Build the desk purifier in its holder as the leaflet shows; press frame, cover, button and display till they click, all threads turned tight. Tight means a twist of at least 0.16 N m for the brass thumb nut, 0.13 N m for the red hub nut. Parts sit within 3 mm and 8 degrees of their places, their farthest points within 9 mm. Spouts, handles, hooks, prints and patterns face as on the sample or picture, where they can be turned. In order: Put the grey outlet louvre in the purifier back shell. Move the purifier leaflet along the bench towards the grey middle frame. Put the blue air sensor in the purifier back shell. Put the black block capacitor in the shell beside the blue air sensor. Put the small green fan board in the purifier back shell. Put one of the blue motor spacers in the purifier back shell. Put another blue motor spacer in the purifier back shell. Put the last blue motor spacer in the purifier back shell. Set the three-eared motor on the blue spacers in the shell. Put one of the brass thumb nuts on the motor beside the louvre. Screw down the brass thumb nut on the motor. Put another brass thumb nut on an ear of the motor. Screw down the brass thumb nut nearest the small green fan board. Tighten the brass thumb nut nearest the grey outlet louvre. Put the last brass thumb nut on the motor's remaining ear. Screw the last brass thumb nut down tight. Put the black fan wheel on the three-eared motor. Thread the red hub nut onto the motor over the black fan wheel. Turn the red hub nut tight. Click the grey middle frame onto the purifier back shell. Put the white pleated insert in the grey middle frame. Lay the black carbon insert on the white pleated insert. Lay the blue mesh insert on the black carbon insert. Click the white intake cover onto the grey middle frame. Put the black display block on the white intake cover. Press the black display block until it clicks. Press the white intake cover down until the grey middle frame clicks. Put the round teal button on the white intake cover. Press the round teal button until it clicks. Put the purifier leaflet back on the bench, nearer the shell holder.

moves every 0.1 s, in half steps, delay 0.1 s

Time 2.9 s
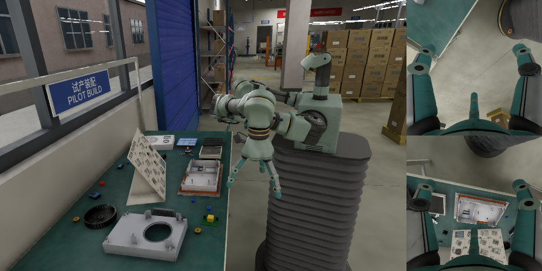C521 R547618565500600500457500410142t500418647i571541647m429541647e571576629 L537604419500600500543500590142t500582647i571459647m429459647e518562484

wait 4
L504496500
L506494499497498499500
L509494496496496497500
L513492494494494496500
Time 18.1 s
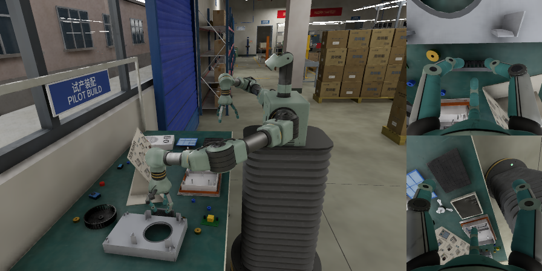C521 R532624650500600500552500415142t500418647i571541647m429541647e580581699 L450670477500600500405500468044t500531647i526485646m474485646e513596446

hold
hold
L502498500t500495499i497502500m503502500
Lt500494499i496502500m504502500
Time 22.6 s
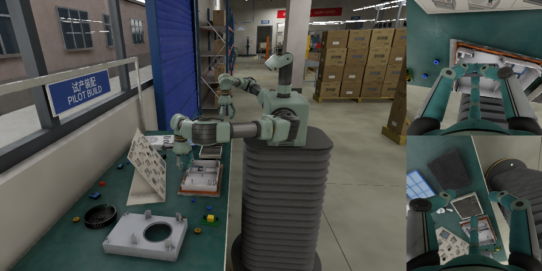C521 R532624650500600500552500415064t500455647i533519647m467519647e580582699 L470652536500600499447501585005t500510644i506498645m485494646e499581473

Rt500508498i487493496m513493496 L503530526
Rt500504500i499500500m501500500 L503530508
Rt500509498i491495497m509495497 L502520500
Rt500501501i505503502m495503502
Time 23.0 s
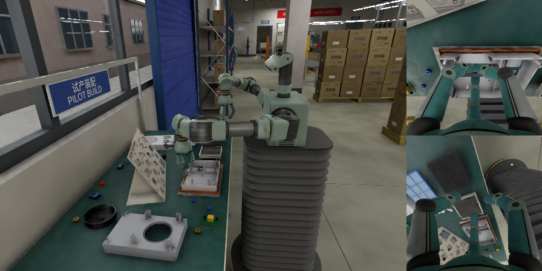C521 R532624650500600500552500415045t500465646i525514645m475514645e580582699 L470657544500600500461500592005t500510644i506498645m485494646e497584480

hold
hold
Ri503501500m497501500
hold
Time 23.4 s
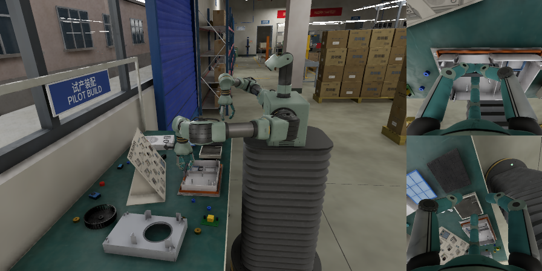C521 R532624650500600500552500415050t500466647i528516647m472516647e580582699 L470658545500600500461500592005t500510644i506498645m485494646e496585480

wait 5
L501498496
hold
hold
L501500496502500500500
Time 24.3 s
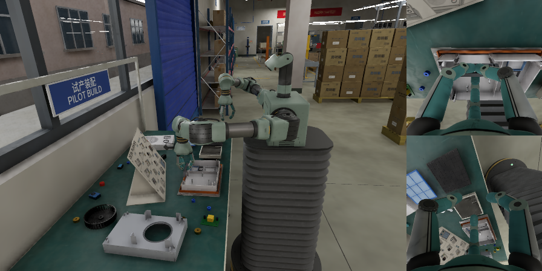C521 R532624650500600500552500415052t500466647i530517647m470517647e580582699 L470658544500600500461500592005t500510644i506498645m485494646e496585480

L499504494506502497500
L497508490509504495500
L497510490
L499512492506502497500
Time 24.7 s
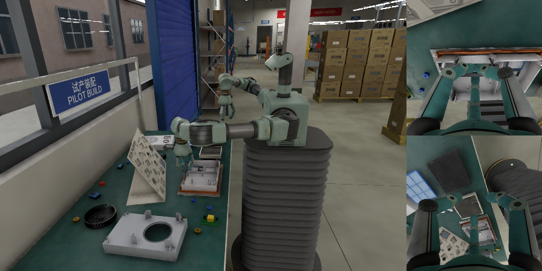C521 R532624650500600500552500415052t500466647i530517647m470517647e580582699 L470659544502600503462498593005t500510644i506498645m485494646e497586479

L501512496
L501512496500500500500
L501512494498500500500
L501512494496500500500
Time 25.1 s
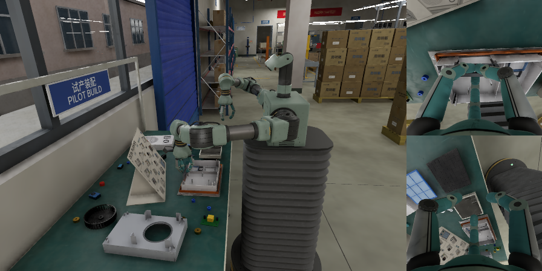C521 R532624650500600500552500415052t500466647i530517647m470517647e580582699 L470662543503600504463497593005t500510644i506498645m485494646e497588478

L502512498494500501500
L502512500492500501500
L502512502492500501500
L502512502494500501500
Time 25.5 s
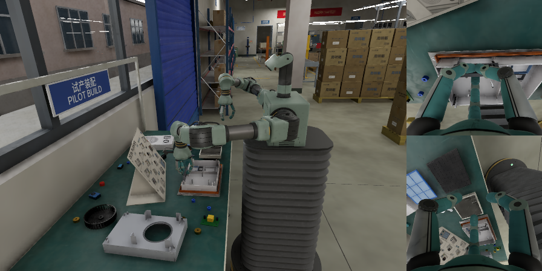C521 R532624650500600500552500415052t500466647i530517647m470517647e580582699 L470664543503600501463500593005t500510645i506498645m485494646e497589479

L502512502494500501500
L502512500
L502512498
L502514498
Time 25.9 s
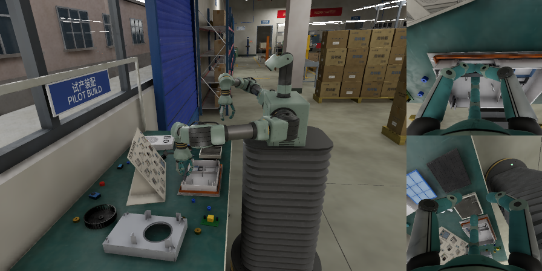C521 R532624650500600500552500415052t500466647i530517647m470517647e580582699 L470666543502600498463503593005t500510644i506498645m485494646e496589482

L502514498
L502512498
L502512498
L502510498
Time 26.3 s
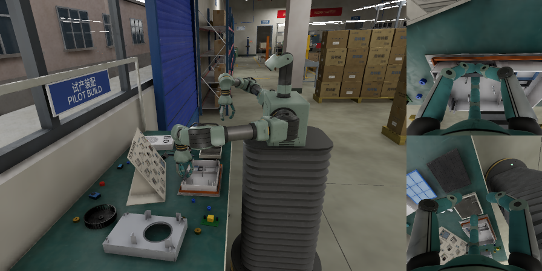C521 R532624650500600500552500415052t500466647i530517647m470517647e580582699 L470669543502600498463503593005t500510644i506498645m485494646e496591482

hold
L502502498
hold
hold
